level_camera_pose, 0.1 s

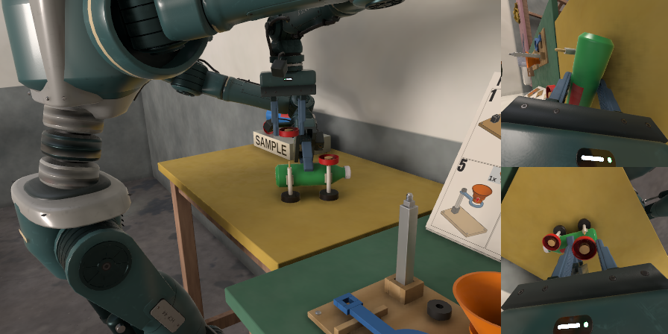R 69 193 844, -1 100 -1, -100 -1 3, 42. L 111 305 873, -4 59 -81, -1 81 59, 48. Base. Camera 353, -2 31 95, 100 6 0
R517548461499600499400499503042 L528576468496559419499581559048 B500500500

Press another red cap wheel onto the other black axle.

R517555461499600499400499503032 L528577468496559420499581559047
